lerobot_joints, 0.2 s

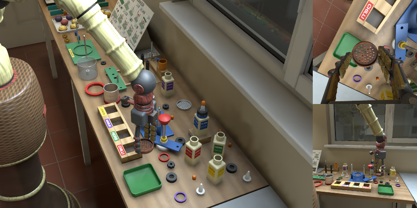R joints 28 33 29 77 1 41 9, 602 -298 1000, 0 1 -100, 62 79 1, 68. Torso joints 378. Base. Camera 516 -1274 2001, 10 76 -64, 99 -12 1
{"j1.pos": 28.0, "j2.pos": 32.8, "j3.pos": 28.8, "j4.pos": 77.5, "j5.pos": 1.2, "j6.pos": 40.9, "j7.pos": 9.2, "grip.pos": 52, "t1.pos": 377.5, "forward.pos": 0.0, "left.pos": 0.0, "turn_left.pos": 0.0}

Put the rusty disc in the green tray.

{"j1.pos": 30.9, "j2.pos": 36.4, "j3.pos": 29.1, "j4.pos": 75.1, "j5.pos": 0.5, "j6.pos": 39.3, "j7.pos": 1.6, "grip.pos": 45, "t1.pos": 377.6, "forward.pos": 0.2, "left.pos": 0.0, "turn_left.pos": 0.0}
